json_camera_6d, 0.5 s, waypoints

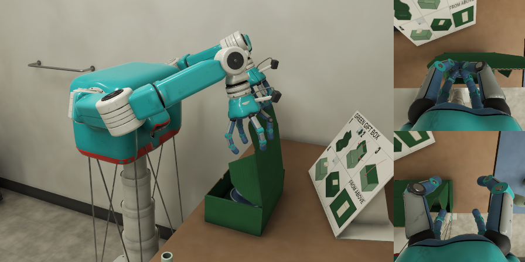R 144 30 918, 29 93 22, -91 34 -24, 86, tips 0 -50 123, 49 0 123, 0 50 123, -49 0 123. L 214 -76 1128, 46 88 10, 23 -2 -97, 5, tips 0 9 122, 9 0 122, 0 -9 121, -9 0 121. Base. Camera 1524, 0 -93 -36
{"right": {"position": [0.144, 0.030, 0.918], "rotation": [0.299, 0.129, -0.946, -0.909, 0.341, -0.240], "gripper": 0.086, "thumb": [0.000, -0.050, 0.123], "index": [0.049, 0.000, 0.123], "middle": [0.000, 0.050, 0.123], "ring": [-0.049, 0.000, 0.123]}, "left": {"position": [0.214, -0.076, 1.128], "rotation": [0.855, -0.474, 0.210, 0.231, -0.016, -0.973], "gripper": 0.005, "thumb": [0.000, 0.009, 0.122], "index": [0.009, 0.000, 0.122], "middle": [0.000, -0.009, 0.121], "ring": [-0.009, 0.000, 0.121]}, "base": [0.000, 0.000, 0.000]}

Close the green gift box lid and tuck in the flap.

{"right": {"position": [0.203, -0.003, 0.991], "rotation": [0.312, 0.176, -0.934, -0.920, 0.300, -0.251], "gripper": 0.086, "thumb": [0.000, -0.050, 0.124], "index": [0.050, 0.000, 0.123], "middle": [0.000, 0.049, 0.123], "ring": [-0.050, 0.000, 0.123]}, "left": {"position": [0.222, -0.021, 1.148], "rotation": [0.733, -0.648, 0.210, 0.122, -0.178, -0.976], "gripper": 0.000, "thumb": [0.000, 0.001, 0.117], "index": [-0.004, 0.000, 0.114], "middle": [0.000, 0.003, 0.114], "ring": [0.003, 0.000, 0.115]}, "base": [0.000, 0.000, 0.000]}
